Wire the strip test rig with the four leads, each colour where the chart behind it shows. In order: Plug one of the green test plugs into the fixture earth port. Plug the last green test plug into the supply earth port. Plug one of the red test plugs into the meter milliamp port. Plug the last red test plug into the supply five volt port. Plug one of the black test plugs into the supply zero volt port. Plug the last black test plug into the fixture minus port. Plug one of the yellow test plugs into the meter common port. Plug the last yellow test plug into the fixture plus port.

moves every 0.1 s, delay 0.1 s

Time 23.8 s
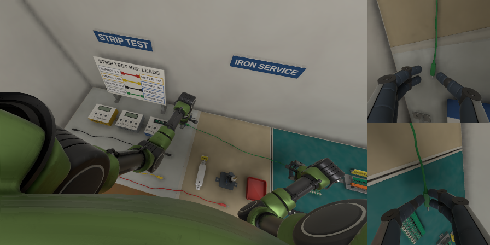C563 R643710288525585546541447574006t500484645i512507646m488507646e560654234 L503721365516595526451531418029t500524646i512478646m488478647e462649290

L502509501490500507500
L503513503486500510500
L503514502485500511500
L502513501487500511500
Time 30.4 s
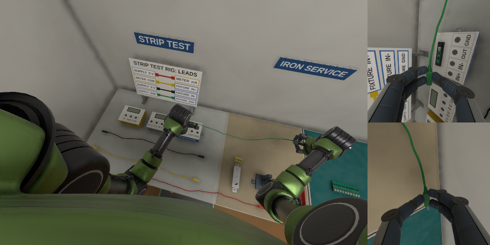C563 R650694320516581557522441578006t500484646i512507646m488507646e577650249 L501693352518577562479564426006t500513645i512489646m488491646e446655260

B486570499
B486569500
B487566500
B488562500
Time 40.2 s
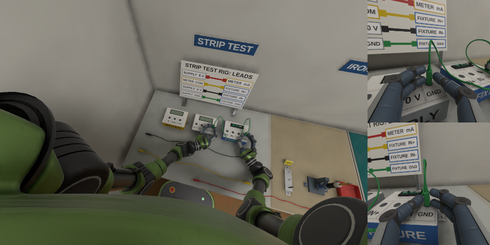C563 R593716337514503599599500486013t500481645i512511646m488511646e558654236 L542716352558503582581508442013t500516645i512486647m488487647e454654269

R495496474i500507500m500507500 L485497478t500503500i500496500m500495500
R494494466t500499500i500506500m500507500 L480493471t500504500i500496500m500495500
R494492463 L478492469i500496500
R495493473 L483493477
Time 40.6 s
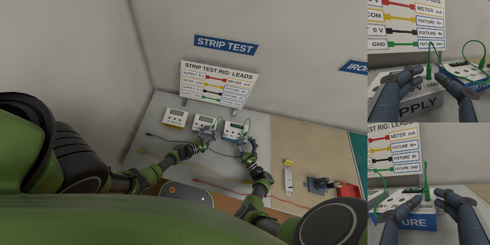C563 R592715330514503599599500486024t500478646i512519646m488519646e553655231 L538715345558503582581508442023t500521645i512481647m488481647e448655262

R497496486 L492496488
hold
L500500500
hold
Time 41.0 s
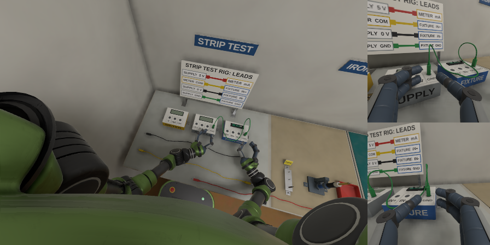C563 R591713323514503599599500486028t500477646i512522646m488522646e549655228 L535713340558503582581508442028t500523645i512478647m488478647e443655256

hold
hold
R499497499 L499497499
R500492499e500492500 L500492499e500493501
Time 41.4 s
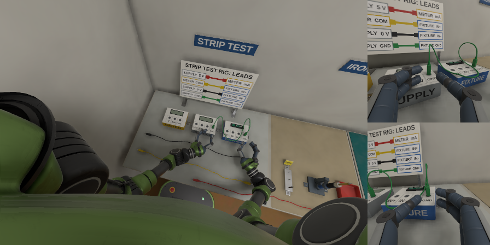C563 R591713323514503599599500486028t500477646i512522646m488522646e548655227 L534713340558503582581508442028t500523645i512478647m488478647e443655256

R500483499e500484500 L500484499e501484501
R500474499e500476500 L500475499e500476500
R500468499e497473498 L500468499e498473498
R499468499e497473498 L499468499e498473498
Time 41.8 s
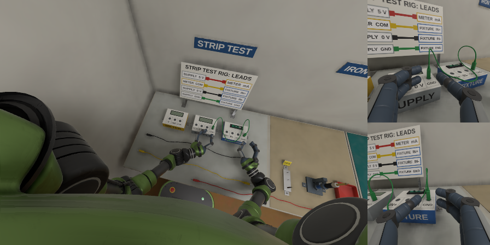C563 R591713323514503599599500486028t500477646i512522646m488522646e548655227 L534712340558503582581508442028t500523645i512478647m488478647e442655256

R499470499e498473499 L499470499e499473499
R499473499e500474500 L499473499e500474500
R500474500e501474501 L499474500e501474501
R500474500e501474500 L499474500e500474500
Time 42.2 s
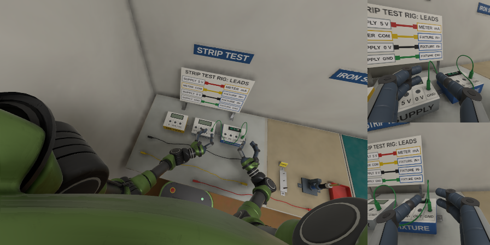C563 R591712323514503599599500486028t500477646i512522646m488522646e547654227 L534711340558503582581508442028t500523645i512478647m488478647e442654255

R500476500e502474501 L499476500e501474502
R499481499e504476503 L500481499e504476504
hold
hold
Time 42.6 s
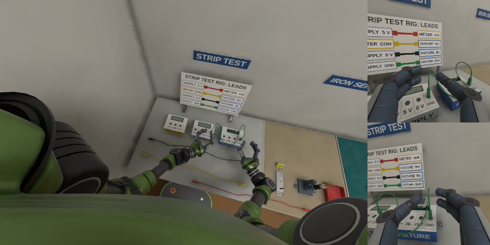C563 R591712323514503599599500486028t500477646i512522646m488522646e548655227 L534712340558503582581508442028t500523645i512478647m488478647e442655255

hold
hold
hold
R499491494500498492500 L503492490500504498500
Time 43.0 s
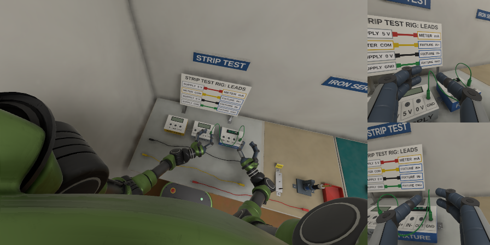C563 R591713323514503599599500486028t500477646i512522646m488522646e548655227 L534713340558503582581508442028t500523645i512478647m488478647e443655256

R499484488499496484500 L508485480499510497500
R500479480496492474500 L512479466497517497500
R500479475492490469500 L513480455495522498500
R503482472489488466500 L513484448494524501500
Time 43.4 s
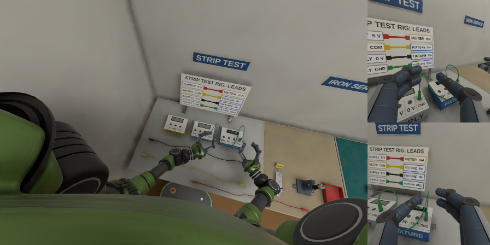C563 R591708319509504600597479492028t500477646i512522646m488522646e544654225 L537708332568503574573504432028t500523645i512478647m488478647e440654253

R506487472486487466500 L513489446493526504500
R511492471483486468500 L512493448492526508500
R515495470480486469500 L512495450492527510500
R521496468478486470500 L509497451493527514500
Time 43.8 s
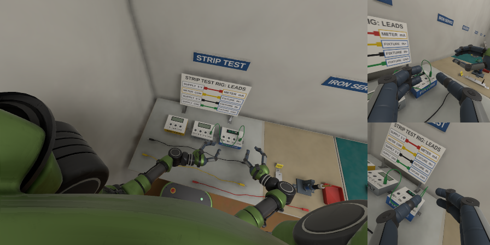C563 R593705309497520598581443514028t500477646i512522646m488522646e536653223 L543704314586513549550501413028t500523645i512478647m488478647e435653248

R524497465476487471500 L507498452494527517500
R527497461474488473500 L501499453495526521500
R528498456472490475500 L495501455496526524500
R528500452470492477500 L486505458498524528500
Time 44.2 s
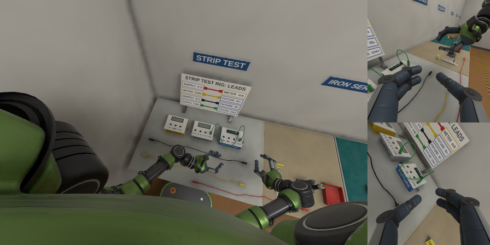C563 R601704296494549587554428544028t500477646i512522646m488522646e535653224 L544704296592534519520501402028t500523645i512478647m488478647e433653247

R526504449468494480500 L478510461499521532500
R524509447468495483500 L471516466501517535500
R522514446468496486500 L466523471502514537500
R520521447469497490500 L463532477504511538500
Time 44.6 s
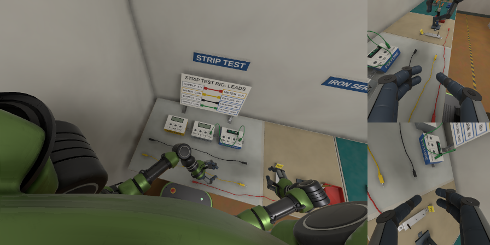C563 R611707278503578563534440573028t500477646i512522646m488522646e535653224 L536709282574567498495503400028t500523645i512478647m488478647e431652247

R518528449469498493500 L463541482505509539500
R517535453470498497500 L466552486505507538500
R516539459471498500500 L471558490506505537500
R515539467475498503500 L478557493506504532500
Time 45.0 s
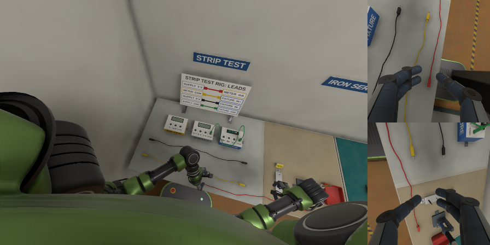C563 R617717259508595531528468590028t500477646i512522646m488522646e537653225 L523725276537593497482504402028t500523645i512478647m488478647e432653252

R513535475479498505500 L484551496506504527500
R510527482484498505500 L489540497504503520500
R507519488489499504500 L493528498503502514500
R503510493494499502500 L496516498502501508500
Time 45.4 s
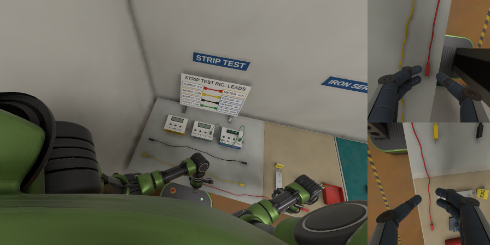C563 R621729250502600508527492596028t500477646i512522646m488522646e546654228 L516743275506600503477504403028t500523645i512478647m488478647e442655259

hold
R498500499499500500500 L498502499
hold
hold
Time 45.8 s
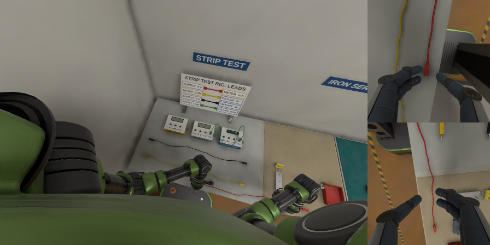C563 R622731249501600504527496596028t500477646i512522646m488522646e549655229 L516745275501600504476504403028t500523645i512478647m488478647e446655260

hold
L500508502498500502500
L500517504497500504500
L500520505497500504500
L499517503498501503500
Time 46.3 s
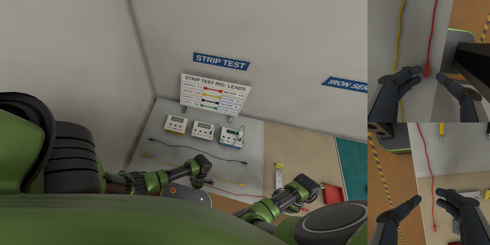C563 R622730249501600504527496596028t500477646i512522646m488522646e549655229 L516748276499600502476502403028t500523645i512478647m488478647e449655262

L499513501
L499510500500500501500
L499507500
hold
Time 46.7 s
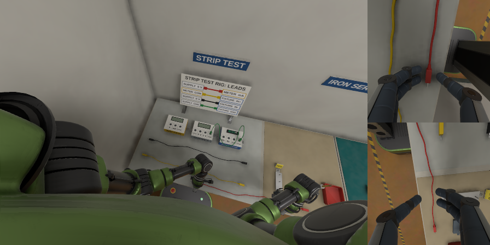C563 R622731249501600504527496596028t500477646i512522646m488522646e549655229 L515753276496600501476500403028t500523645i512478647m488478647e453655263

hold
Lt500497500i500503500m500504500
Lt500496500i500504500m500505500
Lt500496500m500505500
Lt500496500m500505500
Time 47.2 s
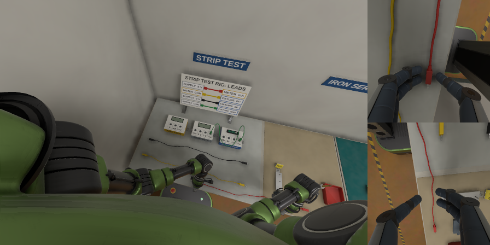C563 R622731249501600504527496596028t500477646i512522646m488522646e549655229 L516754277496600501476500403024t500521645i512479646m488481647e454654264

Lt500496500i500504500m500505500
Lt500496500m500505500
Lt500496500i500499500m500505500
L499501498t500496500m500505500
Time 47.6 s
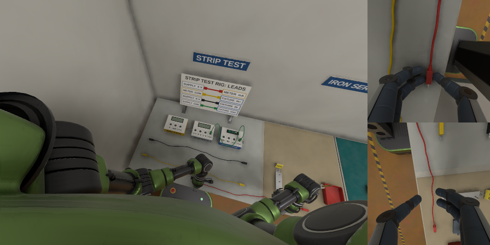C563 R622730249501600504527496596028t500477646i512522646m488522646e549655229 L516754277496600501476500403016t500516645i512480646m488486647e454654264

Lt500496500m500506500
Lt500496498i500504499m500504498
Lt500487494i500512497m500512494
Lt500479488i500519493m500519490
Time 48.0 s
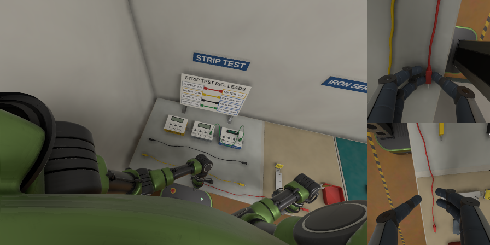C563 R622730249501600504527496596028t500477646i512522646m488522646e549655229 L516754277496600501476500403013t500514645i512479646m488488648e454654264

Lt500479488i500517493m500521489
Lm500522490
Lt500481490
hold
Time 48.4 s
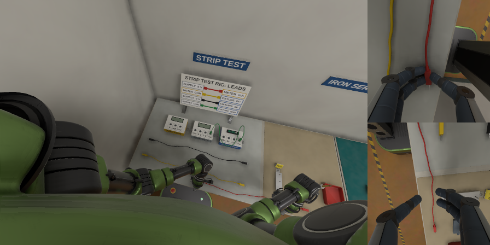C563 R622730249501600504527496596028t500477646i512522646m488522646e549655229 L516754277496600501476500403006t500510643i512485645m488489646e454654264

Lm500522489
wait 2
L492497502500501499500
L483494504501501498500
L471492508501502497500
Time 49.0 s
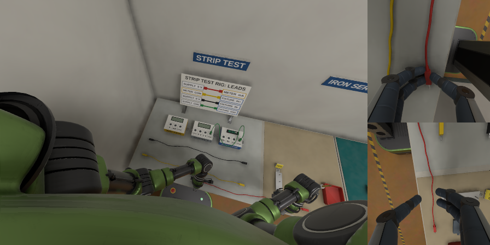C563 R622731249501600504527496596028t500477646i512522646m488522646e549655229 L515754277496600501476500403006t500510643i512485645m488489646e453654264

R499500499 L462493511501501497500
R498505499 L453494515501501497500
R498511499 L446495518
R498518499 L442495519502501499500
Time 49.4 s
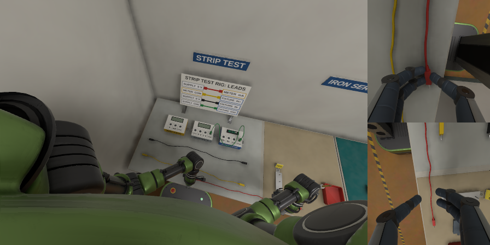C563 R622731249501600504527496596028t500477646i512522646m488522646e549655229 L504752281500600501474501403006t500510643i512485645m488489646e443655259

R498523499 L440496519
R498525499 L440497519
R498525499 L441497520
R498522500 L446497518
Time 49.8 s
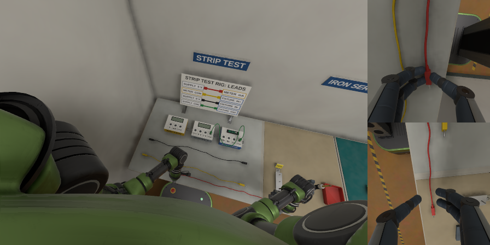C563 R621738248501600504527496596028t500477646i512522646m488522646e551655230 L484750288501600502474503404006t500510643i512485645m488489646e435653248

R498517500 L453497516t500482491i500516493m500523488
R498510500 L464498511
R499505499 L474498509
L485499505
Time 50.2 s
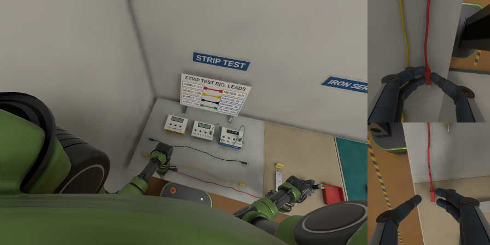C563 R621745249501600504527496596028t500477646i512522646m488522646e553655231 L467749294501600503474503404006t500510643i512485645m488489646e437652241

hold
L498500500500500500500
hold
hold
hold
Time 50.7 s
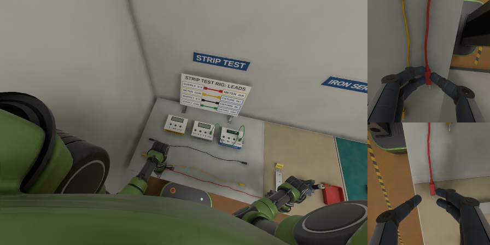C563 R621745248501600504527496596028t500477646i512522646m488522646e553655231 L463749295501600503473503404006t500510643i512485645m488489646e438652240

hold
hold
hold
L500500500
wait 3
R498508505498500499500
R497516509497500498500
R497520510496499497500 Lt500482492i500516493
R498517507
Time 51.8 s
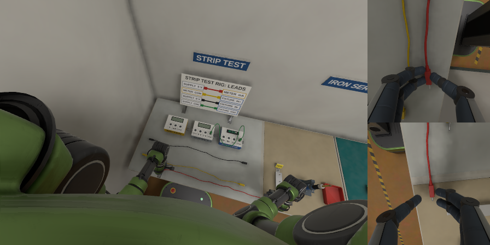C563 R620748250502600502527498596028t500477646i512522646m488522646e554655232 L463749295501600503473503404006t500510643i512485645m488489646e439652240

R499513503498500498500
R499511501
hold
R499503500
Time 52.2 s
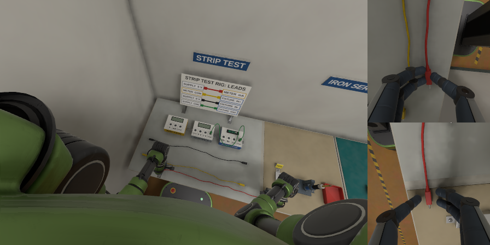C563 R620753251504600499526500596028t500477646i512522646m488522646e557655233 L463749295501600503473503404006t500511644i512486644m488490646e438652240

hold
Rt500505500i500496500m500496500
hold
Rm500496500
Rt500506499i500495500m500496500
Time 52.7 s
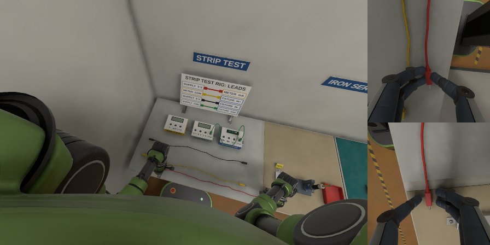C563 R620754252504600499526500596025t500478646i512520646m488520646e557655233 L464749295501600503473503404006t500511644i512486644m488490646e439652240

Ri500496500m500496500
Ri500496500m500496500
Rt500505500i500496500m500496500
Ri500496500m500496500
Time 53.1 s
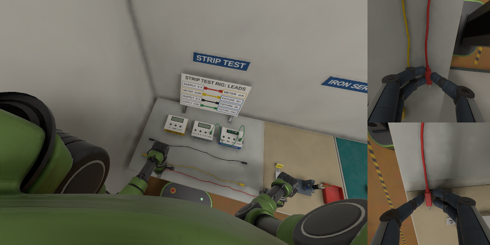C563 R620754252504600499526500596015t500483645i512516646m488516646e557655233 L464749295501600503473503404006t500511644i512486644m488490646e439652240

Rt500504500i500496500m500496500
Rt500505500i500495500m500496500
Rt500501500m500501500
Rt500499500i500495500m500501500
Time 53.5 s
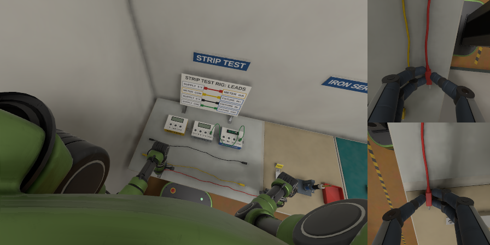C563 R620754252505600499526500596010t500486646i512514647m488512647e557655233 L464749295501600503473503404006t500511644i512486644m488490646e439652240

R499502498t500502499i500498499m500498499
R499502498t500512495i500492497m500490497
Rt500521490i500485493m500483493
Rt500526486i500479491m500479491
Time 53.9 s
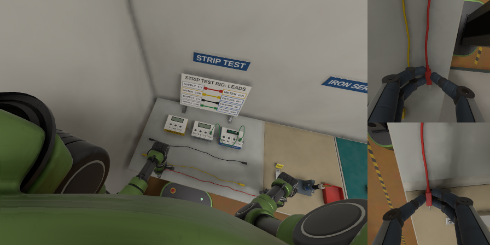C563 R620754252505600499526500596009t500487645i512514647m488512647e557655233 L464749295501600503473503404006t500511644i512486644m488490646e439652240

Rt500524487i500479490m500479490
Rt500523488
Rt500522488
hold
